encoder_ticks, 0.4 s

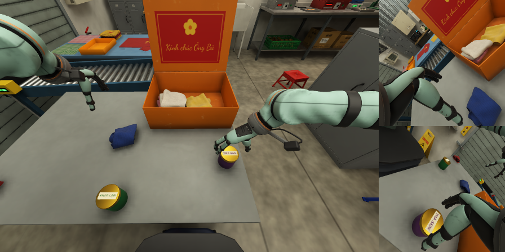R joints 102 80 -89 125 128 -54 -19, 421 -143 96, 0 -8 -100, 0 100 -8, 81, tips 13 -10 103, 18 89 104, 3 89 105. L joints 97 92 -65 117 103 -86 81, 544 292 220, 0 0 -100, -100 -5 0, 81, tips 13 11 103, 18 -89 104, 3 -90 105. Torso joints 150. Base. Head 0 36. Camera 212 0 474, 64 0 -77, 0 -100 0
3208,2958,1036,3473,3499,1438,1832,81,13,-10,103,18,89,104,3,89,105,3150,3091,1311,3378,3217,1072,2966,81,13,11,103,18,-89,104,3,-90,105,150,0,0,2048,2049,2453

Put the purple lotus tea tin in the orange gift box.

3198,2951,1031,3474,3476,1446,1831,81,13,-10,103,18,89,104,3,89,105,3079,3292,1329,3421,3270,1200,2776,81,13,10,103,18,-89,105,3,-90,105,150,0,0,2048,2049,2453
